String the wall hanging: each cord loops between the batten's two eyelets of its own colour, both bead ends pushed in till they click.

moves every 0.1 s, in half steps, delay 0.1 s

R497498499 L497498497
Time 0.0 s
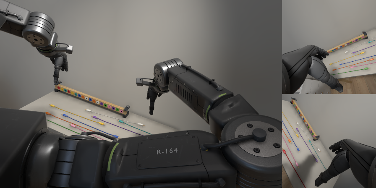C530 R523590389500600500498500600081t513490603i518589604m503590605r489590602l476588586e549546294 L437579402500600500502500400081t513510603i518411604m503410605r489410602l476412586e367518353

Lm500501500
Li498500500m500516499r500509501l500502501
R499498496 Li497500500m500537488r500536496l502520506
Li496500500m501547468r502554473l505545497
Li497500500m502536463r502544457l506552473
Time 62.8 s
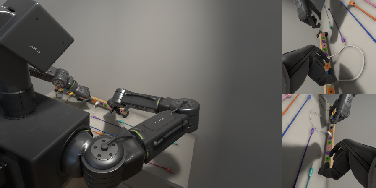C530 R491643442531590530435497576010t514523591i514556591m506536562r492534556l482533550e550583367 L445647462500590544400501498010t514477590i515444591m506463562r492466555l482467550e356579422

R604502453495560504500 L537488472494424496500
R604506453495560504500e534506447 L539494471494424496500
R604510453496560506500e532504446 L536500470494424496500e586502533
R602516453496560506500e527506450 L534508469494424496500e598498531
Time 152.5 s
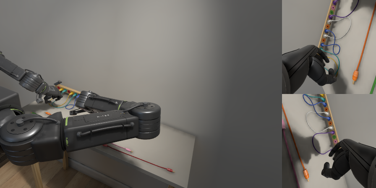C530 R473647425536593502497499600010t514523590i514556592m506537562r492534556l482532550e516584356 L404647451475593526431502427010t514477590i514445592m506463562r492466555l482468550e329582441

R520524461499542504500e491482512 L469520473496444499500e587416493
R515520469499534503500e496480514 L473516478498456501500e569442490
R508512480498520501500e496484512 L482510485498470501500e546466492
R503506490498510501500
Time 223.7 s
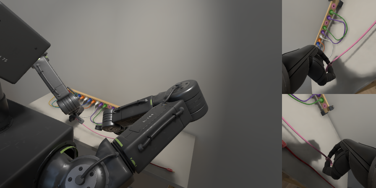C530 R509649396530595487538500592002t514527590i516547592m505537555r491534549l482534544e540560351 L441648424464592513464500407002t515472590i515453591m506463554r492466549l482466545e394556411

hold
R489494517502486499500 L505496509499514498500
R479490535504470499500 L514490521499528498500
R467486556504452501500 L522486532499546496500
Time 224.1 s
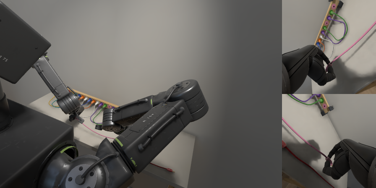C530 R509648397530595488537500593002t514527590i516547592m505537555r491534550l482534544e540559351 L441648425464592514463500407002t515472590i515453591m506462555r491466549l482466545e394556411

R459482570507440502500e511518496 L529482541498558494500e432514505
R453480578507432502500t501504498r500501499e526540491 L533480546495566493500t500497499r500499500e412532510
R453478582510430503500t501505498i501495498e534556488 L534478547495568493500t500496499i501504498r500499499e407546512
R455478584510428503500t501506497i501495497m500500499l500501499e523544494 L533478550495568493500m500500499l500499499e416548509
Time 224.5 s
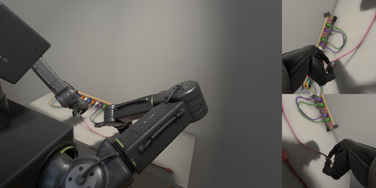C530 R503646408532595500506498600002t514528590i516547592m505537555r491535549l482534544e540561351 L446646431472593522437499422002t514472590i515453591m506462555r491466549l482466545e384557412

R457480583508428504500i501494497r500501498 L532480548495568493500t500495498i501505497r500499498e432544505
R459484582508428506500t501507497i501493496m500500498 L532484548494570494500t501494498i501506497e448540503
R461490582506428506500e488508519 L531486546494570496500t501493497i501507496m500500499l500500499e467534503
R469500581506428506500e487520524 L532492544494570496500e487530507
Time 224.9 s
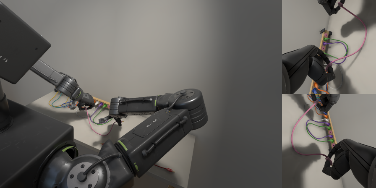C530 R495643423527595516466494594002t515528590i516547592m505538554r492536548l482535543e542566351 L452643440484595527412498453002t514472590i516453591m506462554r492464548l482465544e372564413

R478512576505428507500e477518531 L531496540494566496500t501492497i502508496e497534510
R489520563505440509500e463502539 L528502532494556496500
R500518555507454508500e468508535 L521506524496544495500
R504516547508464506500e491542522 L516508516499538496500
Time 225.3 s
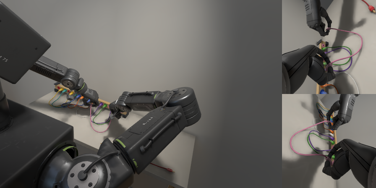C530 R490645435515596525432492572002t515528590i516547592m505537553r492536547l482535543e538567356 L457643447495596526401498489001t514472590i517453592m506462553r492464547l482465543e371569414

R504518541508468504500e516590509 L515510512497534497500
R506526540504464505500e524634502 L517516517497536499500
R513532544502456506500e507650508 L520524527496542499500
R517534543502456506500e485636518 L521528531496542499500
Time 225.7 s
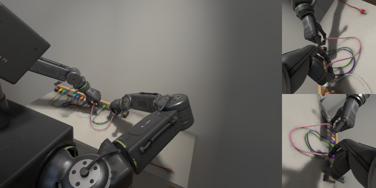C530 R490648444507595530419488557002t515528590i516547592m505537553r492536547l482535543e539578359 L460644450502597525401499511001t514471590i518453592m506462553r492464547l482465543e372577416

R515530535504462505500 L516526528496536499500
R507520521504474505500 L511518519499526498500
hold
R498502501
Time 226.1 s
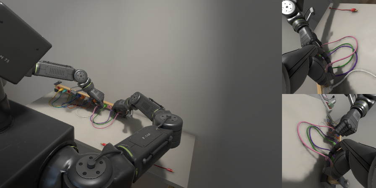C530 R493653451497595531409485537002t515528590i516547592m505537553r492536547l482535543e536597361 L464649455507598521405500531001t514471590i518453592m506462553r492464547l482465543e377587418

R499500498t501506498i500494497 Lt501495498i499506496r500499499
Rt501503499i500497498 Lt502497499i499504497
Rm500500501r500500501 Lm500500501r500500501l500500501
Rm500500502l500499501
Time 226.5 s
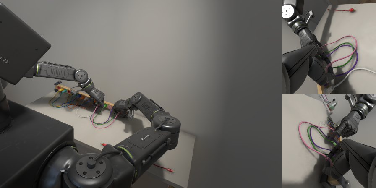C530 R492654451495595531408484535002t515528590i515547592m505537553r492536547l482535543e535598362 L464649455508597522406500534002t514472590i516453592m506462553r492464547l482465543e378589418

Lt500497499m500500502r500501502
Rr500500501
R500500500499496498500
R501502502499494498500
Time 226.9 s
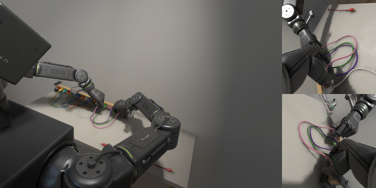C530 R492654451496595531408484535002t515528590i516547591m505537554r492536548l482534544e535598362 L464649455508597522406500534002t515472591i516453591m506463555r492465549l481465544e378589418

R501502504
R502500506
R503498508500498500500
R504498505
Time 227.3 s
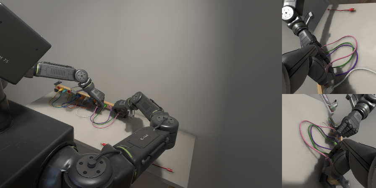C530 R493654452495595531407485533002t515528590i516547591m505537554r492536549l482534544e534599363 L464649455508597522406500534002t515472591i516453591m506462555r492465549l481465544e378588418

R503498503
hold
hold
hold
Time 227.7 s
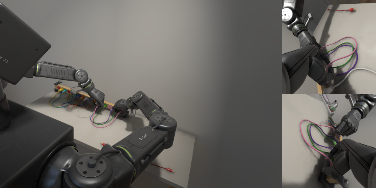C530 R493654453495595531407485532002t515528590i516547591m505537554r492536549l482534544e533599364 L464649455508597522406500534002t515472591i516453591m506462555r492465549l481465544e378588418

R500500500500502500500t500504498i501496498m500500501l501500501
R501500504500504500500t500507497i501493497
R504500505500506500500t500509496i501491496m500500499r500500499l500501500
R505500507500506500500t501510495i502490494l500501499
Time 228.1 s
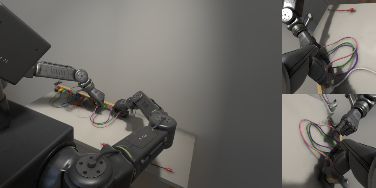C530 R493654453495595531407485533002t515528590i515547591m505537555r492536549l482534545e532600364 L464649455508597522406500534002t515472591i516453591m506462555r492465549l481465544e378589418

R506500506t501513494i503489493r500500498
R506502506500504500500t501514492i503487491m500500499l500500499
R506502506t501516491i503485490
R506502506t501518490i504484488
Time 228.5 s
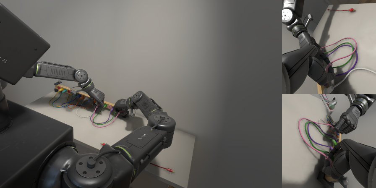C530 R494654454496595531408485535001t516528590i516547591m505537553r492536547l482535543e532600364 L464649455508597522406500534002t515472591i516453591m506462555r492465549l481465544e378589418

Rt501519488i504482486
R506502504r500501500
hold
hold
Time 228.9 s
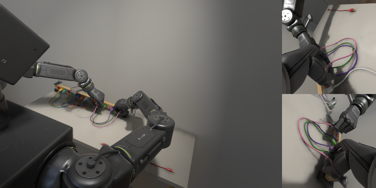C530 R494654455496595531408484536001t516529590i516547591m505537553r492536547l482535543e531600364 L464649455508597522406500534002t515472591i516453591m506462555r492465549l481465544e378589418

hold
hold
hold
hold
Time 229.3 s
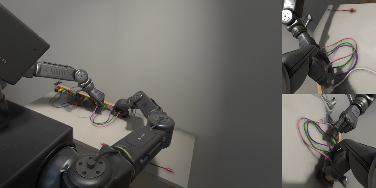C530 R494654455496595531408484536001t516529590i516547591m505537553r492536547l482535543e531600365 L464649455508597522406500534002t515472591i516453591m506462555r492465549l481465544e378589418

hold
hold
R501502497t500512494i502488493
R500502494t500502499i500498499
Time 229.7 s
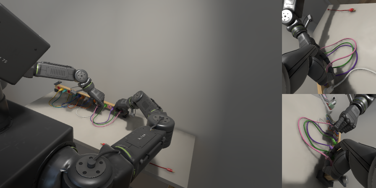C530 R494654455496595531408484536001t516529590i516547592m505537553r492536547l482535543e531600365 L464649455508597522406500534002t515472591i516453591m506462555r492465549l481465544e378589418

Rt500499500i500501500
R500500494t500498500i500501500
R497500492506502494500t501498500i500502500
R496500489513502489500t501497500i500502500
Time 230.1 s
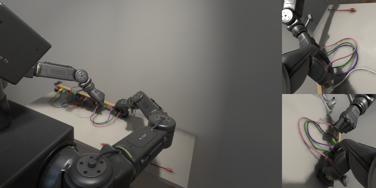C530 R495655455496595531408485536003t515527590i516549592m505537553r492536547l482535543e532600364 L464649455508597522406500534002t515472591i516453591m506462555r492465549l481465544e378589418

R492500484517502481500t501497500i500504500
R491498480517502477500t500498500i500504500e521460486
R489498476518502474500t500500499e516446492
R489496476519502476500t498503501i500498500m500499509r500497508l501498507
